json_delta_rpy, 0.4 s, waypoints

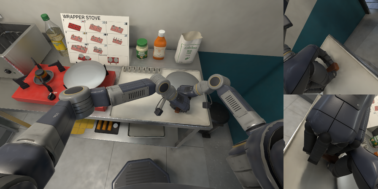R 434 -265 19, -1 0 -100, 44 90 0, 0, tips 15 41 121, 24 59 124, 6 54 121, -10 40 60, -21 40 54. L 382 -233 48, 19 -10 -98, 45 89 -1, 17, tips 14 -31 123, 18 -63 125, 5 -63 125, -10 -40 59, -21 -40 53. Base. Head -7 57. Camera 104 -11 665, 53 -6 -84, -12 -99 0

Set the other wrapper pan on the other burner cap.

{"right": {"position": {"x": -0.6, "y": 0.8, "z": 32.6}, "rotation": {"roll": -0.5, "pitch": -0.4, "yaw": 0.6}, "thumb": {"thumb_x": 7.5, "thumb_y": 38.0, "thumb_z": -26.0}, "index": {"index_x": -4.6, "index_y": -24.2, "index_z": -11.0}, "middle": {"middle_x": -0.6, "middle_y": -13.1, "middle_z": -7.6}, "ring": {"ring_x": 0.0, "ring_y": 1.0, "ring_z": -3.0}, "little": {"little_x": -0.1, "little_y": 1.4, "little_z": -3.1}}, "left": {"position": {"x": -0.2, "y": 2.2, "z": 19.5}, "rotation": {"roll": 0.0, "pitch": -0.1, "yaw": 0.6}, "grip": 0.02, "thumb": {"thumb_x": 7.9, "thumb_y": -45.7, "thumb_z": -26.9}, "index": {"index_x": 1.9, "index_y": 26.4, "index_z": -11.8}, "middle": {"middle_x": -0.1, "middle_y": 25.1, "middle_z": -13.8}, "ring": {"ring_x": -0.1, "ring_y": -0.9, "ring_z": -1.6}, "little": {"little_x": 0.0, "little_y": -1.1, "little_z": -1.5}}, "base": {"forward": 0.2, "left": 0.6, "turn_left": 0.0}}
